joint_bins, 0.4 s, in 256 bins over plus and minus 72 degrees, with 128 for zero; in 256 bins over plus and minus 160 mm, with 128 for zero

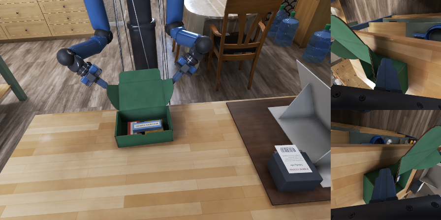R joints 19 -12 114 44 -107 -28, 365 -155 142, 9 67 -73, -39 70 59, 0. L joints 20 -18 119 44 -102 -25, 346 153 142, 17 -66 -73, 31 74 -60, 0. Torso joints 771. Base. Camera 1165 100 705, -74 1 -67, 5 100 -4

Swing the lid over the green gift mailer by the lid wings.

117 131 130 128 132 139 4 116 131 131 127 132 141 1 128 128 128 128
